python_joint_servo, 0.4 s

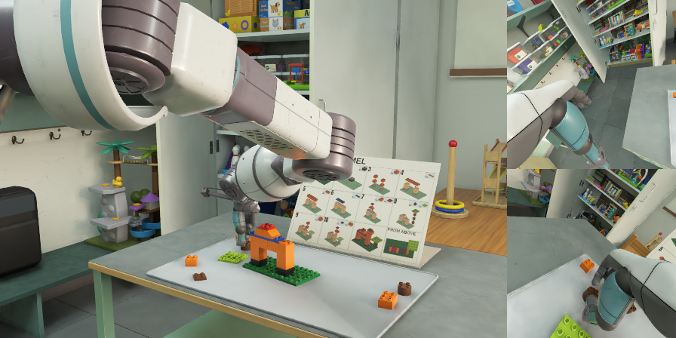R joints 81 29 -88 69 35 -49 64, 891 -131 23, 5 0 -100, 100 -4 5, 12, tips 25 36 133, 26 81 135, 9 54 93. L joints 94 51 -59 118 54 -106 73, 683 236 465, 0 0 -100, -93 -37 0, 119, tips 22 14 152, 30 -130 154, 6 -130 154. Torso joints 520. Camera -559 -514 522, 96 23 -18, 24 -97 -1
right.servo_j([1.415, 0.498, -1.527, 1.209, 0.607, -0.854, 1.120])
right.gripper.move(0.012)
right.move_thumb(0.025, 0.036, 0.133)
right.move_index(0.026, 0.081, 0.135)
right.move_middle(0.009, 0.054, 0.093)
left.servo_j([1.646, 0.895, -1.028, 2.053, 0.940, -1.844, 1.281])
left.gripper.move(0.119)
left.move_thumb(0.022, 0.014, 0.152)
left.move_index(0.030, -0.130, 0.154)
left.move_middle(0.006, -0.130, 0.154)
torso.move(0.520)

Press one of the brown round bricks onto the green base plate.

right.gripper.move(0.004)
right.move_thumb(0.024, 0.040, 0.133)
right.move_index(0.026, 0.074, 0.135)
right.move_middle(0.009, 0.054, 0.092)
